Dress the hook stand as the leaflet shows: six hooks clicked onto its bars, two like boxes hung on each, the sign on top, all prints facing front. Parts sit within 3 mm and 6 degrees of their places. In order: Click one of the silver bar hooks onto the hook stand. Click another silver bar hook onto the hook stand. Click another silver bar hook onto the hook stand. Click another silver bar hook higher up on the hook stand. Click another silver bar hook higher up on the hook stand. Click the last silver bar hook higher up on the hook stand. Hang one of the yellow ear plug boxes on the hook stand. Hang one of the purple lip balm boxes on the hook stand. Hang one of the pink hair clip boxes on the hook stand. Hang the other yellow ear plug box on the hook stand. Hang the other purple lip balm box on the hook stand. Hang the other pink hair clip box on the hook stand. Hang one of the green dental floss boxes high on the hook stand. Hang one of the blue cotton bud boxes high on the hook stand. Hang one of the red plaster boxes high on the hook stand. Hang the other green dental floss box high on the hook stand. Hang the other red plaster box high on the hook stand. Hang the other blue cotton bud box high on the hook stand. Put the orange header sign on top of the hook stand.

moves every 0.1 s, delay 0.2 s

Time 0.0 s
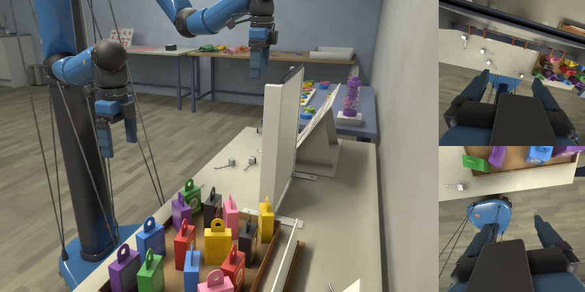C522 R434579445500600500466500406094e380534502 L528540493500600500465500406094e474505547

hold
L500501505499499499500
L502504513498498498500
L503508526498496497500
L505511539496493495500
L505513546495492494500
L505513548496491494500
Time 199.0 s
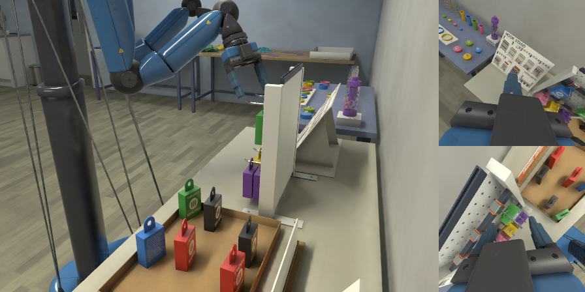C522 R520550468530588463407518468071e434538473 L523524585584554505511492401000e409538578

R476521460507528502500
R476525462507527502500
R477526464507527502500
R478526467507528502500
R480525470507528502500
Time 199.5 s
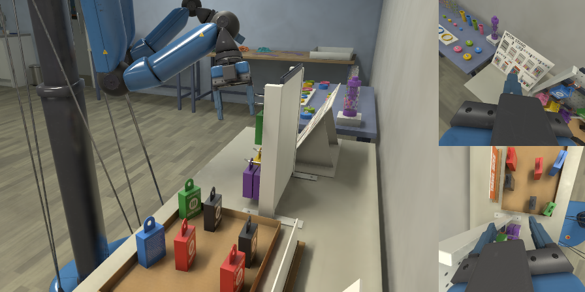C522 R506562446508593465404516522071e428538471 L523524585584554505511492401000e409538578

R481523471506528502500
R481522472505528502500
R481521474504528502500
R482520474503528502500
R483520475503528502500
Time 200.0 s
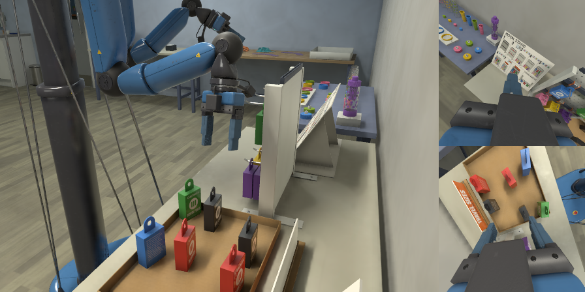C522 R496574431490597476425509566071e429538470 L523524585584554505511492401000e409538578

R483520475502528503500
R483519476502528504500
R483519476501528504500
R483519477501527504500
R484519477501527505500
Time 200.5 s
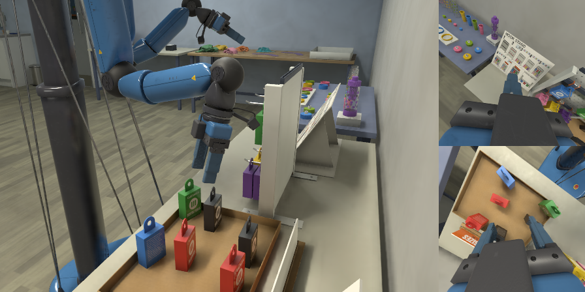C522 R486587416474596493476501597071e434537464 L523524585584554505511492401000e409538578

R485520478500526506500
R486520481500523506500
R489518485500518505500
R493514489499512503500
R496510494499506501500
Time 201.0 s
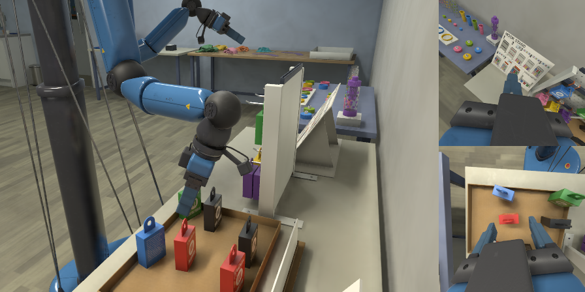C522 R478597406465593508519499598071e440536457 L523524585584554505511492401000e409538578

R498505498500502500500
R499501500500501500500
R500499500
hold
hold
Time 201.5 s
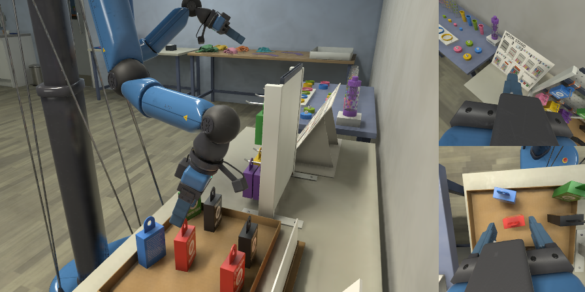C522 R476601404464593511528500596071e442535454 L523524585584554505511492401000e409538578

R500512501500501500500
R500525501
R500531501500501500500
R501531501
R500525501
R500516500499501499500
